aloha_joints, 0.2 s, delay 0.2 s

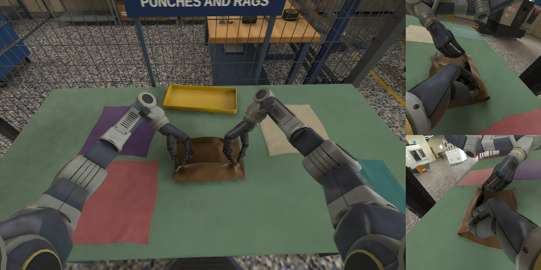R joints 18 61 -64 34 103 -113 -57, 433 -121 897, -77 -3 -64, -6 100 2, 4, tips 15 38 123, 21 58 126, 3 58 125, -13 58 122, -29 60 110. L joints 19 54 -55 45 98 -108 -46, 423 79 898, -76 -6 -64, -6 100 -2, 5, tips 14 -39 123, 22 -57 125, 4 -60 126, -13 -58 122, -28 -60 110. Torso joints 599. Base. Head 0 52. Camera 110 0 1453, 61 0 -79, 0 -100 0
[0.338, 0.937, -0.967, 0.789, 1.704, -1.890, -0.800, 0.05, 0.014, -0.039, 0.123, 0.022, -0.057, 0.125, 0.004, -0.060, 0.126, -0.013, -0.058, 0.122, -0.028, -0.060, 0.110, 0.319, 1.057, -1.118, 0.600, 1.794, -1.976, -0.998, 0.05, 0.015, 0.038, 0.123, 0.021, 0.058, 0.126, 0.003, 0.058, 0.125, -0.013, 0.058, 0.122, -0.029, 0.060, 0.110, 0.599, 0.000, 0.000, 0.000, -0.001, 0.909]

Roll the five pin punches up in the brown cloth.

[0.344, 0.938, -0.968, 0.785, 1.700, -1.896, -0.808, 0.19, 0.016, -0.030, 0.124, 0.021, -0.064, 0.125, 0.004, -0.063, 0.125, -0.013, -0.064, 0.122, -0.027, -0.065, 0.110, 0.321, 1.060, -1.118, 0.591, 1.792, -1.982, -1.006, 0.19, 0.015, 0.030, 0.124, 0.021, 0.063, 0.125, 0.004, 0.063, 0.125, -0.013, 0.064, 0.122, -0.027, 0.066, 0.110, 0.599, 0.000, 0.000, 0.000, -0.001, 0.910]
